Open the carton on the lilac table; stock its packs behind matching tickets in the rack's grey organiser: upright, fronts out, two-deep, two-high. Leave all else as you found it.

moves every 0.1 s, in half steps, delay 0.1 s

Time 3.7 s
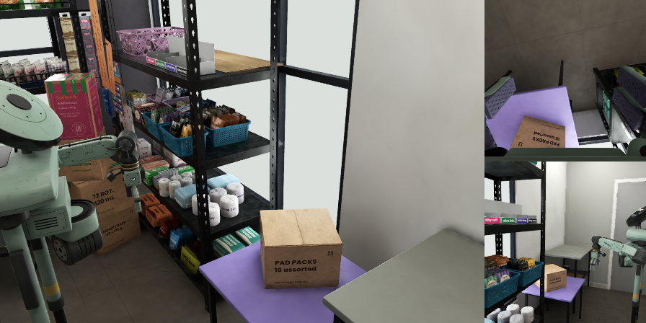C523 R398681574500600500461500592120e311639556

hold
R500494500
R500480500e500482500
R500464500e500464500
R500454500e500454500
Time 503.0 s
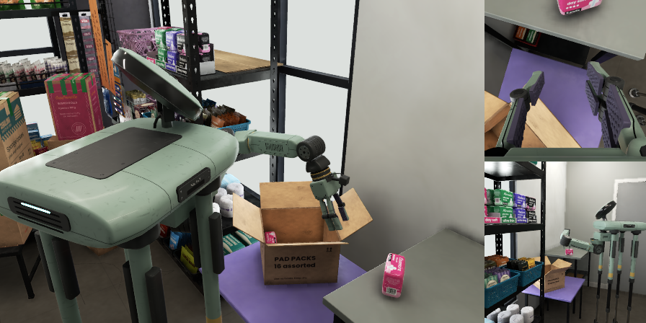C523 R573669524535589472435502424056e481631594

R456530599510526512500
R455532600510528512500
R457532597510526512500
R458530598511526513500
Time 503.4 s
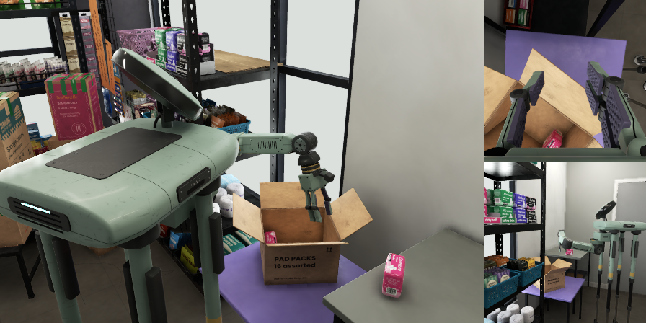C523 R563675545522594473421501439056e469637597

R458530598511526513500
R457532601511526513500
R457532597510526512500
R456530599510526512500
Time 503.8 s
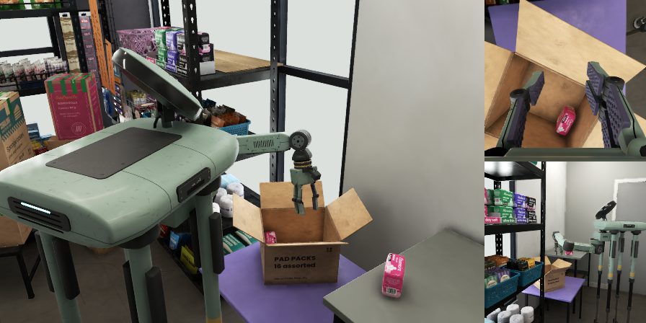C523 R554681565510597476411498455056e462641598

R456530599510526512500
R457530601511526513500
R457530597511526513500e488488498
R457530597511526513500e485466494
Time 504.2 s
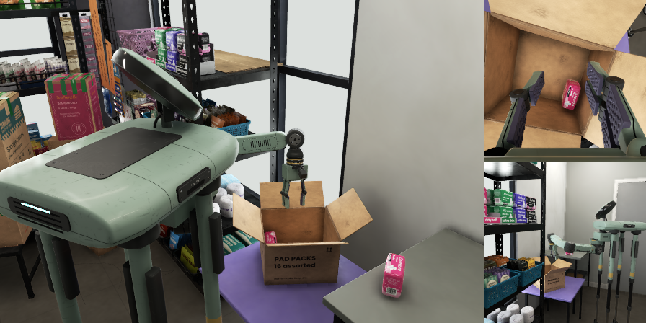C523 R545687587497598482404492474056e458642599

R458530598510526512500e488466494
R459538596511526510500e495484497
R461550584509522509500
R470574554508514506500
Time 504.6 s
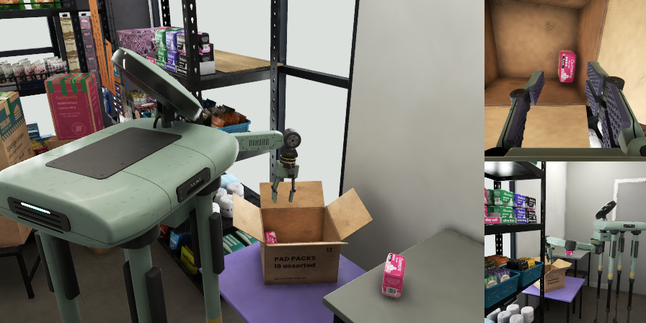C523 R535696609485599491401485494056e455638598

R479596523505506503500
R487608504
R488608501
R489606499
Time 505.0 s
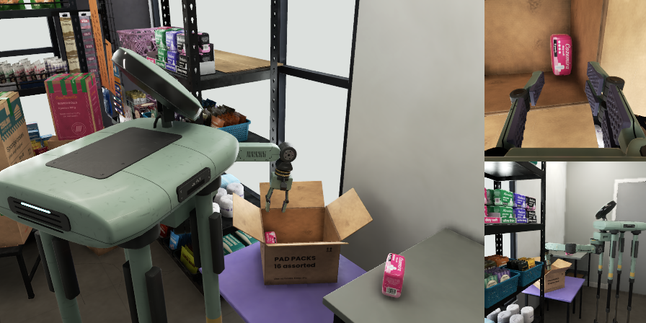C523 R530716614483598494402483498056e453648599

R488602498
R490582497
R494558499
R497528501
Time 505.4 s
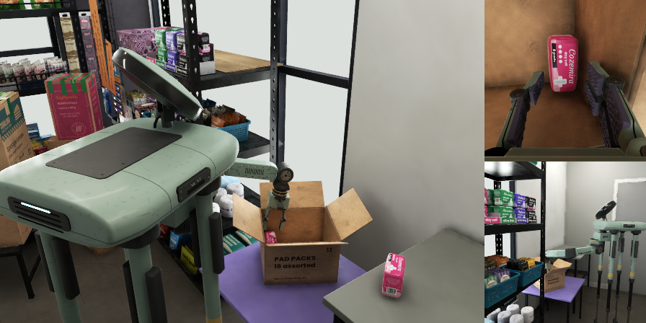C523 R528734614483598494402483498056e452656599

R500508500500502500500
R500500500
R500500500500500500500
R498502499
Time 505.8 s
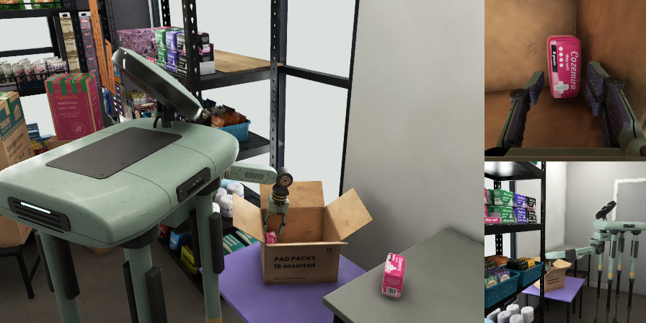C523 R528738614483598494402483499056e452657599

R496518500500498500500
R494534499
R496538500500498500500
R498536499
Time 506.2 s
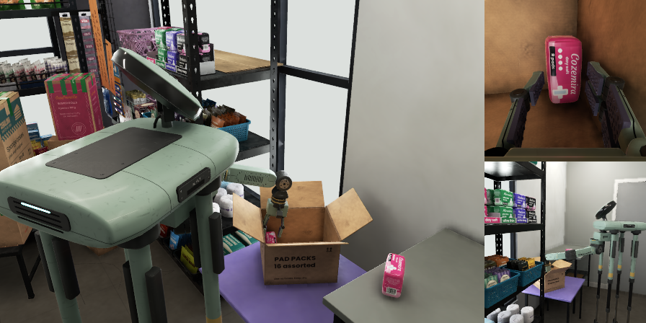C523 R527742614483598494402483497056e452659599

R500532500
R501532498
R503532499
R502530501
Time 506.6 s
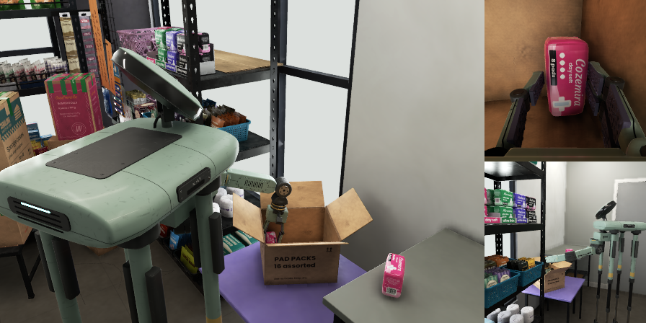C523 R527750614483598494402483497056e453664599

R500518500
hold
hold
hold
R500502500500500500488
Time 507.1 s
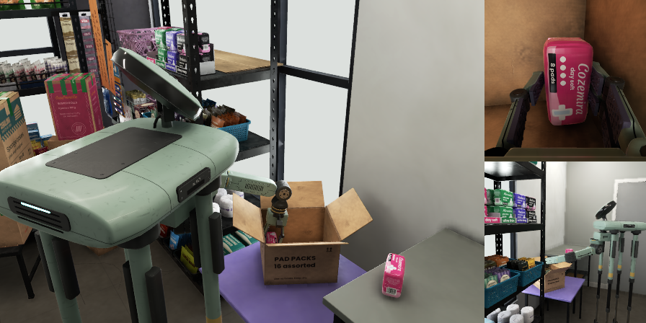C523 R527753614483598494402483497056e454665598

hold
hold
hold
hold
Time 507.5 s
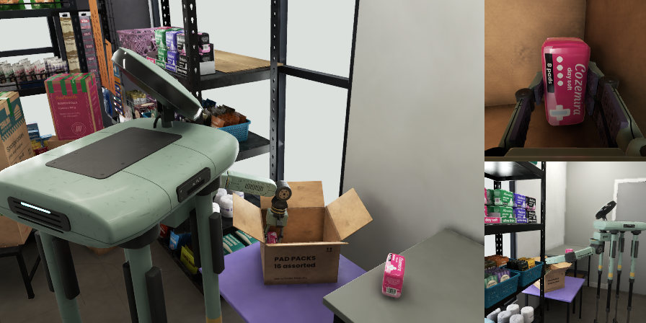C523 R527753614483598494402482497045e454665598

hold
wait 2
R502486501
R506462501
R509436500501500498500e496476503
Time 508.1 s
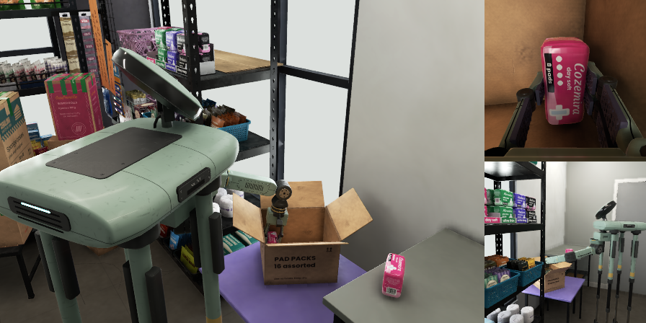C523 R528749614483598494402483497045e454663599

R509418500
R508406502499500497500
R509396500499500497500
R509390500500500496500
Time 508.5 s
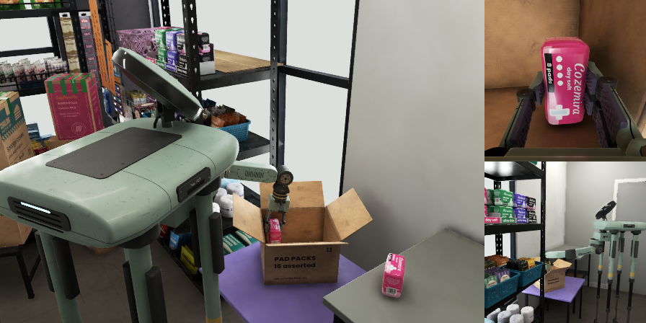C523 R529733614484599494401484497045e452657599

R509388500
R511388501499500497500
R511390501499500497500
R509392500499500497500
